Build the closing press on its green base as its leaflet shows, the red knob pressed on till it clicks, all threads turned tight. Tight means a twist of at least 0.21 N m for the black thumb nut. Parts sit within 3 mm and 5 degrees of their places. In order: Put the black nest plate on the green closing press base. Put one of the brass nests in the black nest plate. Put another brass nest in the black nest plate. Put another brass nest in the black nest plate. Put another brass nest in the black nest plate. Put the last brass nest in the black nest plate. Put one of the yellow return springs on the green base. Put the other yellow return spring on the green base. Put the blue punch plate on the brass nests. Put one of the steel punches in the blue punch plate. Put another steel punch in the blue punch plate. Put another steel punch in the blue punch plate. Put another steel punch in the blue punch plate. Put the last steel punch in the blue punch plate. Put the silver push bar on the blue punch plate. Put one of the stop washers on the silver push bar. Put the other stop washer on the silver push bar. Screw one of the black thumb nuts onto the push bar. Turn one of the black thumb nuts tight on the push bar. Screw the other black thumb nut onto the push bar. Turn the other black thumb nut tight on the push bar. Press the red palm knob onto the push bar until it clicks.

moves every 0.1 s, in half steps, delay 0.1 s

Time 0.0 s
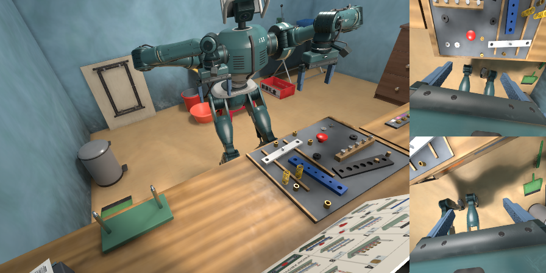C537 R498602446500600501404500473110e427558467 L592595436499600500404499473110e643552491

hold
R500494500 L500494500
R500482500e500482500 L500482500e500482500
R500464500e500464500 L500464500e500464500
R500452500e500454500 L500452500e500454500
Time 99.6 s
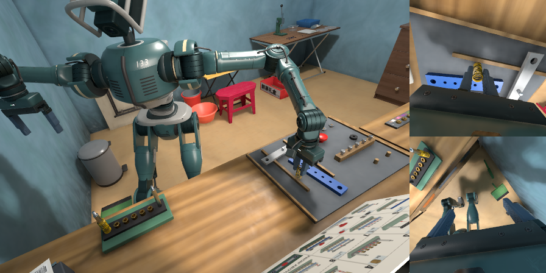C537 R355585385500600501400500507110e296542429 L566648377500600499456501590021e558568448

hold
L500482500
L498460499
L486436496
L472420495
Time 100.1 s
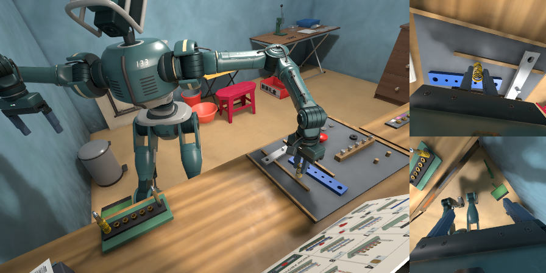C537 R355585385500600501400500507110e296542429 L566642377500600499456501590021e558568450

L448422489e499506508
L428434485e500508496
L410450482e501498481
L400468480501498503500
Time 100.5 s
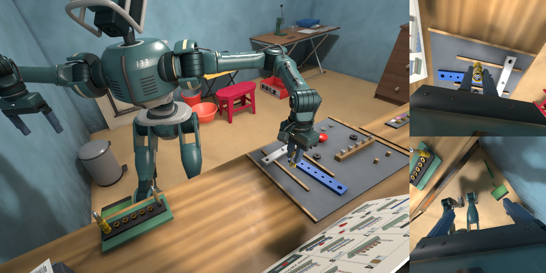C537 R355585385500600501400500507110e296543429 L554627374500600499456502590021e558569450

L396480480
L394484480
L393488481
L394488480
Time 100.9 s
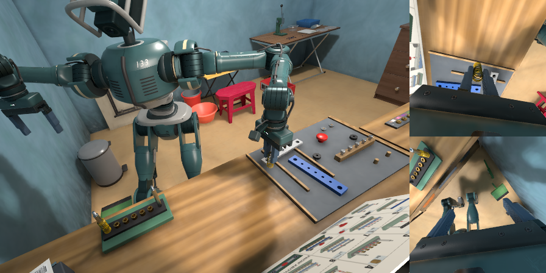C537 R355585385500600501400500507110e296542429 L529622370500600499456501590021e557565440

L394486480
L394486480
L396488480e477470421
L396488480e470466416
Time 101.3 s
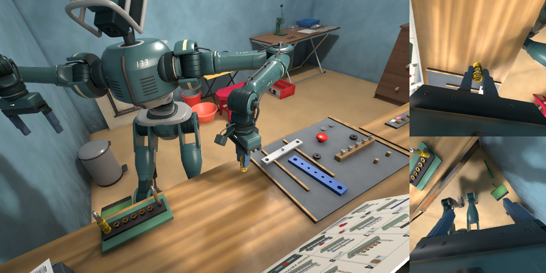C537 R355585385500600501400500507110e296542429 L509620366499600499456500590021e554560424

L396486480e464468416
L393486481e453472411
L396486479e447472415
L396486479
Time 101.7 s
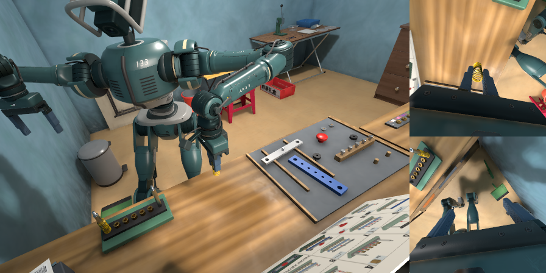C537 R355585385500600501400500507110e296543429 L483617361499600500456500590021e545554405

L396486480
L394488480
L394488480e423476431
L396488480
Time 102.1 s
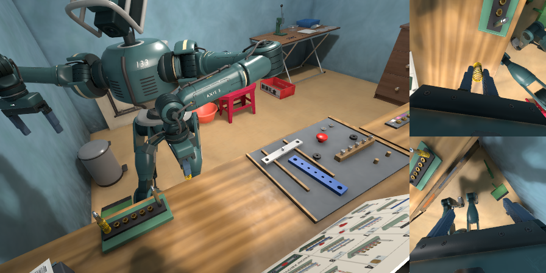C537 R355585385500600501400500507110e296542429 L461614357499600500456500590021e529549389

L403488483
L414492484
L428494485499498502500
L440498488
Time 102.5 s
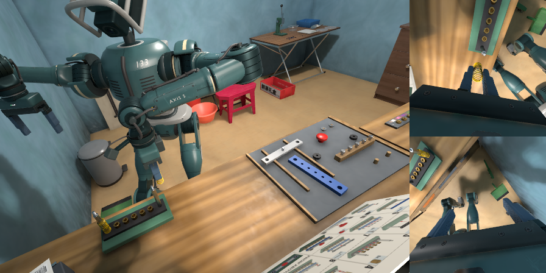C537 R355585385500600501400500507110e296542429 L442612354499600500455499589021e513547379

L458504491
L474510496
L490508498
L498504499
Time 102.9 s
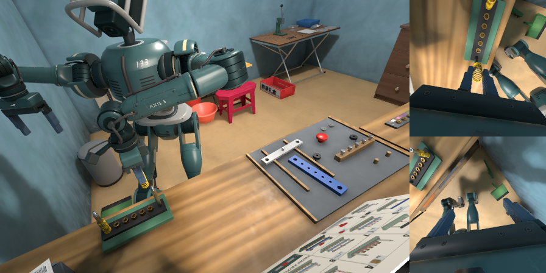C537 R355585385500600501400500507110e296542429 L436613353498600500455499589021e508548376

hold
hold
hold
L515504506e510492506
L527510509e524498510
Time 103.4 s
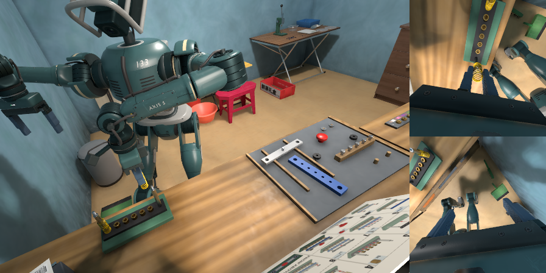C537 R355585385500600501400500507110e296543429 L436614353498600500455499589021e509548377

L523516507e521508507
L511522505e508510501
L504524502
L500522500
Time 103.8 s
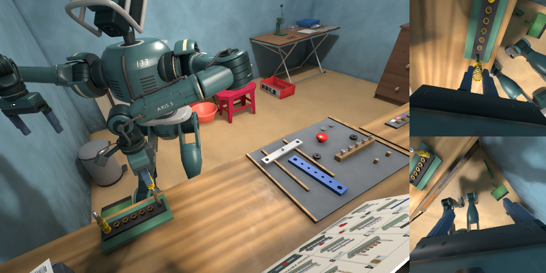C537 R355585385500600501400500507110e296542429 L440617354498600500455499589021e512549377

L500524500
L500530500
L500542500
L498554499
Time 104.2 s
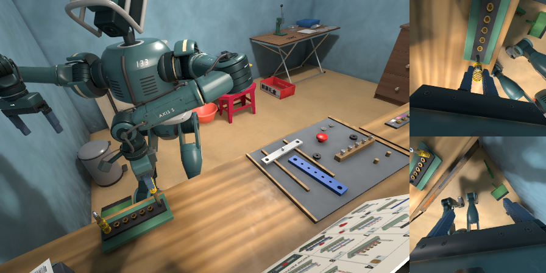C537 R355585385500600501400500507110e296542429 L440623354498600500455499589021e511553377

L498562499
L500562500
L500554500e492524494
L500546500e485514494
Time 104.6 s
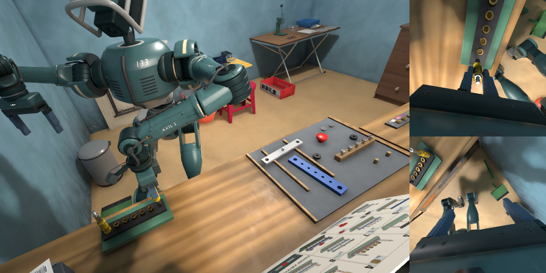C537 R355585385500600501400500507110e296542429 L440636354498600500455499589021e509559375

L500534500e489512495
L498520499e493510497
L498508499500500500500e494504498
Le496506498
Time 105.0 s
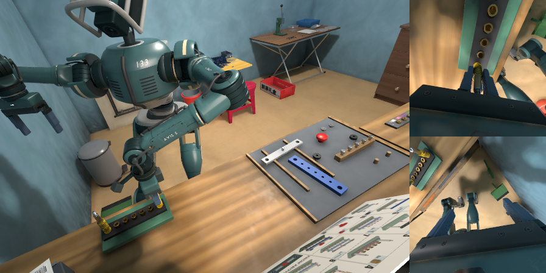C537 R355585386500600501400500507110e296543429 L440642354498600500455499589021e508561375

hold
hold
L500500500
hold
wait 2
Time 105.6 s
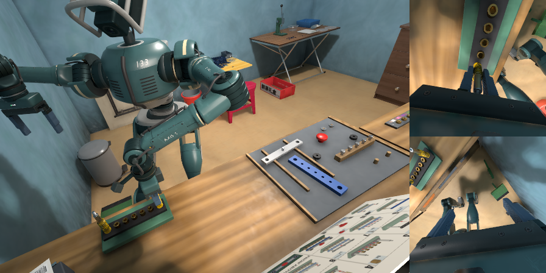C537 R355585385500600501400500507110e296542429 L440642354498600500455499589021e508561375

L500502500500500500510
hold
L500500500
hold
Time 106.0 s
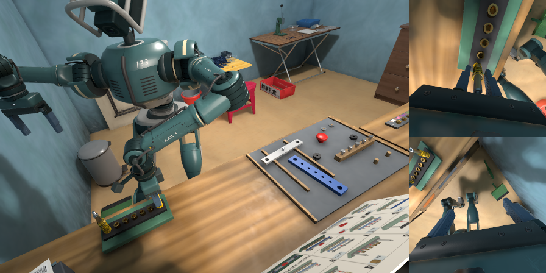C537 R355585385500600501400500507110e296542429 L440642354498600500455499589031e508561375

hold
L500484500
L500466500
L501438498500492500500
L503418499500484500500
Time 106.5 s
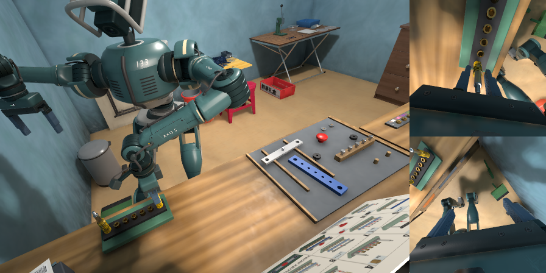C537 R355585385500600501400500507110e296542429 L440635354498600500453499588031e510558375

L516408502500474500500e524452516
L532414507501466498515e536452524
L554432512501462498500e549460533
L573456513500462500500
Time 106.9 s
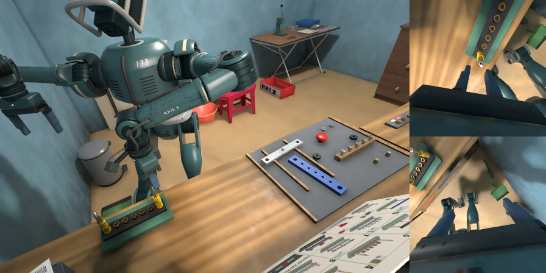C537 R355585385500600501400500507110e296542429 L448616356499600499432500573046e517548380

L591484516502462501500
L600506520502466501500
L604520520500468500500
L604524520501470498500e575518570
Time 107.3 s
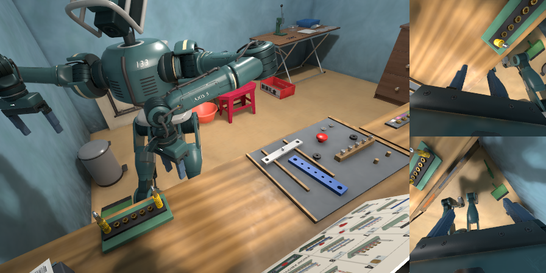C537 R355585385500600501400500507110e296543429 L467617359498600499417499556046e534550393

L604526520503470499500e567520573
L603526519500470500500e564524581
L606526520500470500500
L606526520501470498500
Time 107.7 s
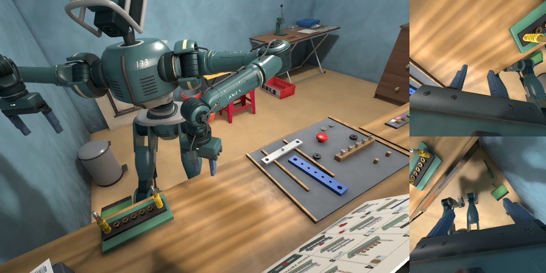C537 R355585385500600501400500507110e296543429 L489622363498600499407499536046e548556411

L604526520501470498500
L604526520501470498500
L604526520501470498500
L604526520500470500500
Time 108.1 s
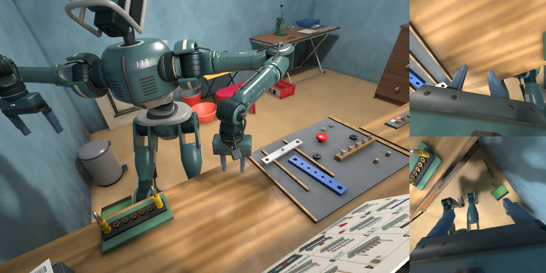C537 R355585385500600501400500507110e296543429 L515629368499600499401499512046e555562428

L606526520500470500500
L604524520501470498500
L604526520501470498500
L607526519500470500500
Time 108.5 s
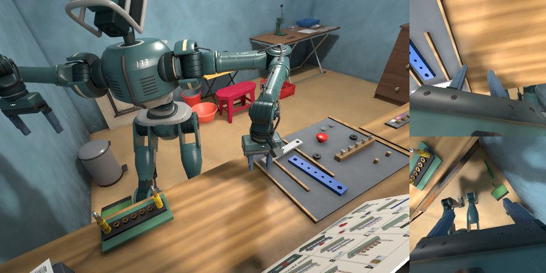C537 R355585385500600501400500507110e296543429 L534633371499600499400499492046e558566443

L607526519500470500500e498516540
L604526520501470498500
L603524519501470498500
L604526520501468498500
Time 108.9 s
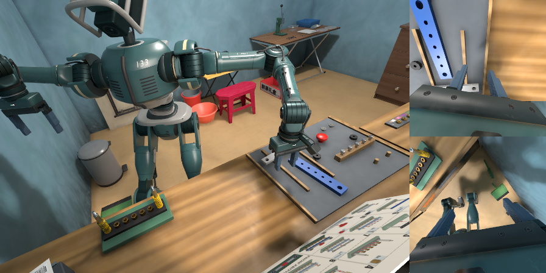C537 R355585385500600501400500507110e296543429 L560639376499600499405499467046e558569450

L596524518498468499500
L582522517498470499500
L566518512501476498500
L554518510501484498500
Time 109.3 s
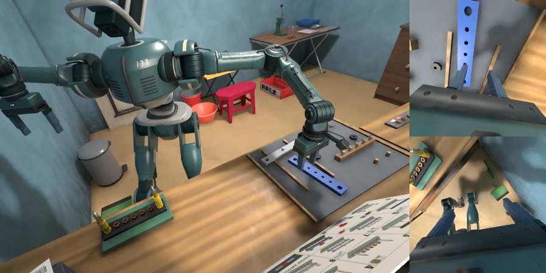C537 R355585385500600501400500507110e296543429 L575644379499600499413499450046e558568450

L539520505501492498500
L524520504500496500500
L511514500
hold
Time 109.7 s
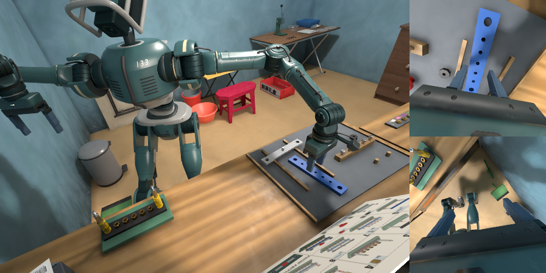C537 R355585385500600501400500507110e296543429 L581648380499600499415499447046e558568447

hold
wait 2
L499510502501500498500
L499522502
L499530502499500497500
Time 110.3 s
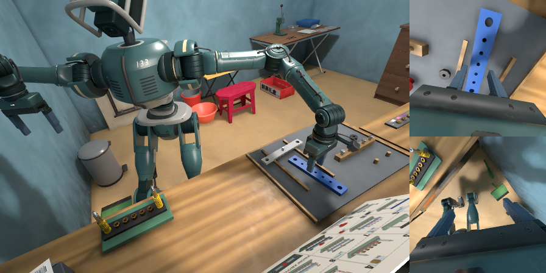C537 R355585385500600501400500507110e296543429 L581649380500600499415499447046e558568447

L500528500
L500524500
L501518498
L500510500
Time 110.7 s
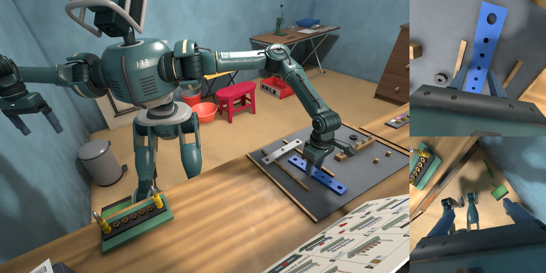C537 R355585385500600501400500507110e296542429 L581655380501600499415500447046e558567445

hold
hold
L500500500500500500484
hold
hold
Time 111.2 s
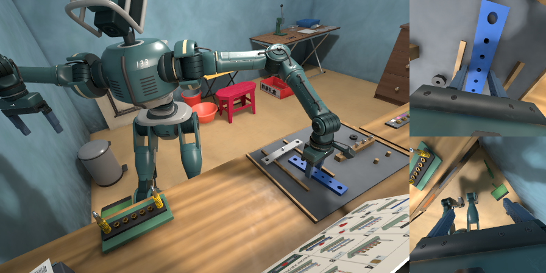C537 R355585385500600501400500507110e296543429 L581656380501600498415500447040e558567444

hold
hold
hold
L498480499500502500500
L494458500500506500500
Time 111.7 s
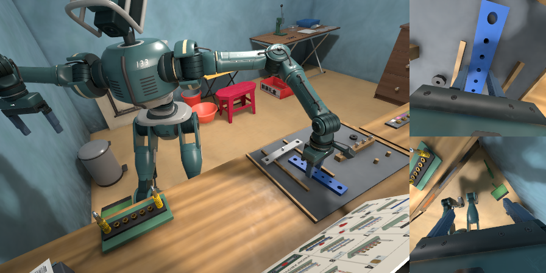C537 R355585385500600501400500507110e296543429 L580655380501600499415500447040e558567445

L474438494500516500500
L451428488500524500500
L428436481499532502500
L413454479499534502500
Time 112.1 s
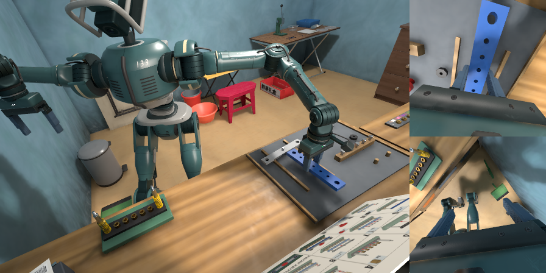C537 R355585385500600501400500507110e296542429 L573642378501600498409500459040e558568451

L399468477500534500500
L394476478500532500500
L391480476502530501500
L393480475501528503500
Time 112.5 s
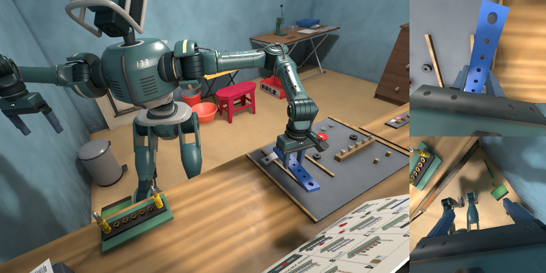C537 R355585385500600501400500507110e296542429 L552636374501600498402500482040e558567447

L392480474499530502500
L393480477499530502500
L393482477500528500500
L391480476500528500500
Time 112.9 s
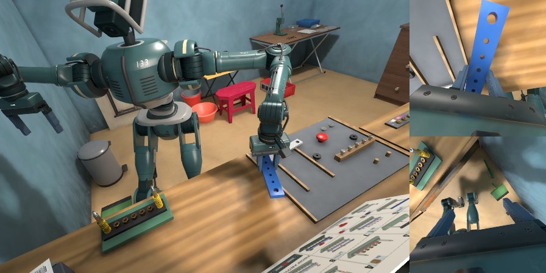C537 R355585385500600501400500507110e296542429 L529632369500600499400500504040e557565437

Re500500500 L393480475500530500500e485482427
L393480475499530502500e480478422
L392480474499530502500e472474417
L393482477499530502500
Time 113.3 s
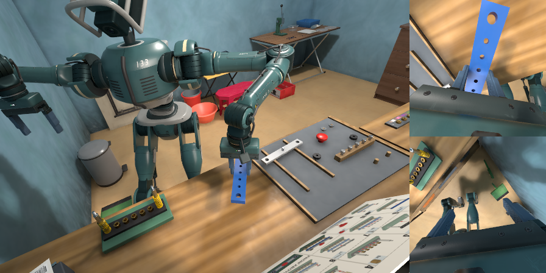C537 R355585385500600501400500507110e296543429 L506628363499600499403500526040e553561419

L393480475498528499500
L393480477500528500500
L391480476499530502500
L393480477499530502500
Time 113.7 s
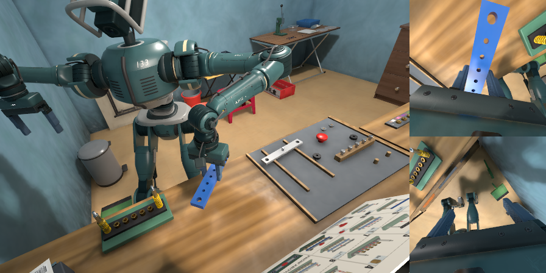C537 R355585385500600501400500507110e296543429 L480624358499600499412500548040e542557401

L392480474499530502500e426480422
L391480476500528500500
L393480475497528501500
L391480476499530502500
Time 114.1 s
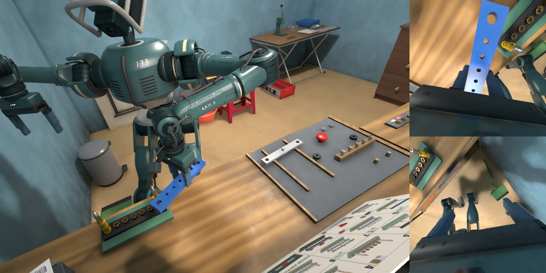C537 R355585385500600501400500507110e296542429 L460621354499600499423500564040e525554385

L393480475499530502500e411492448
L394482478500530500500e406490455
L403488479497532501500e413496464
L416494482499530502500e420498473
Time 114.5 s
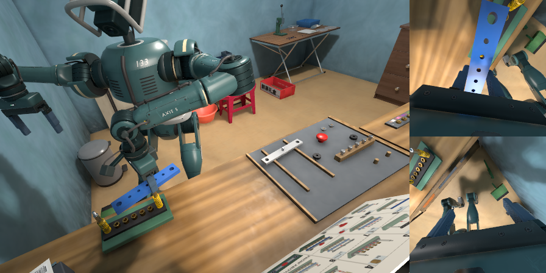C537 R355585385500600501400500507110e296542429 L435617348498600499442500581040e506552374

L433502485499524502500
L447510487498518499500
L467518491498512499500
L484522496499506502500
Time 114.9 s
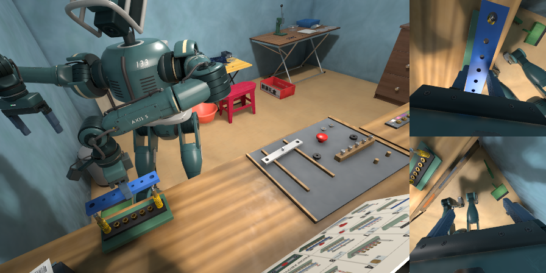C537 R355585385500600501400500507110e296543429 L423619346499600499454500589040e494554371

L496514498499502502500
hold
hold
hold
hold
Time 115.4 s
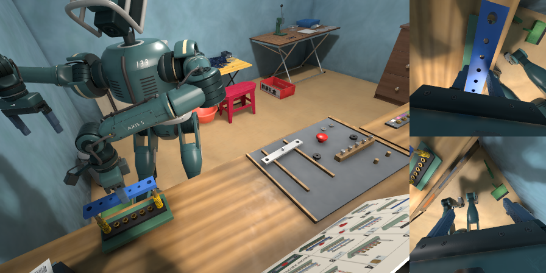C537 R355585385500600501400500507110e296543429 L422622345498600499455500589040e494555371

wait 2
L500502500
L500506500499502502500
L499510502
L499510502
L500508500
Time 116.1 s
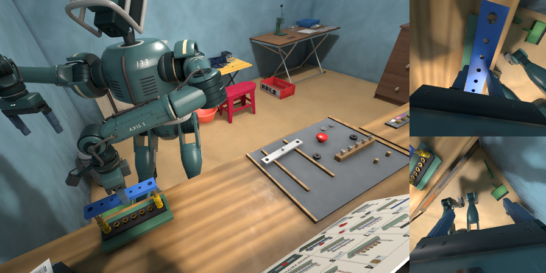C537 R355585385500600501400500507110e296543429 L422624346497600499456500590040e494557371

L500508500
L500510500
L500510500
L500510500
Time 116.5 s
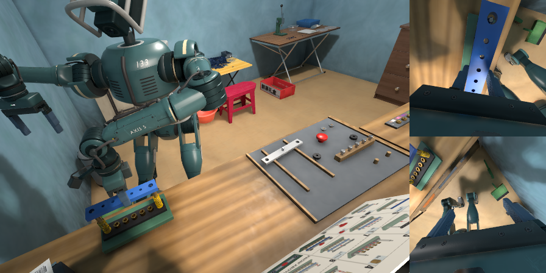C537 R355585385500600501400500507110e296543429 L422626345497600499456500590040e494558371

L500508500
L500508500
L498510499
L498514499
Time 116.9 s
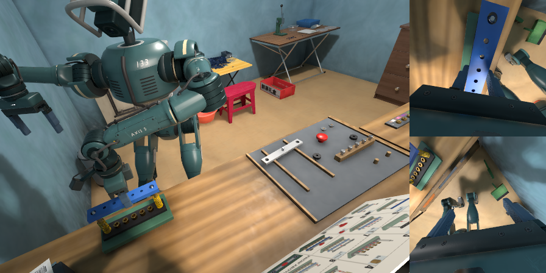C537 R355585385500600501400500507110e296543429 L422629346497600499456500590040e494559371

L498508499
L498508499
L498508499
L498510499
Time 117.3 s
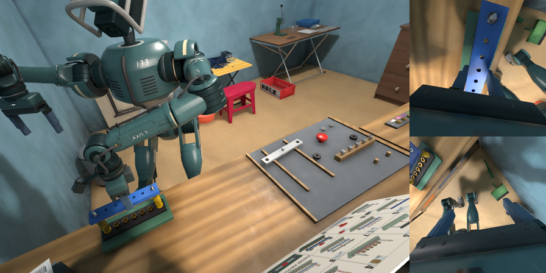C537 R355585385500600501400500507110e296543429 L422631345497600499456500590040e493560371

L497510501
L497510501
L498508499
L498508499
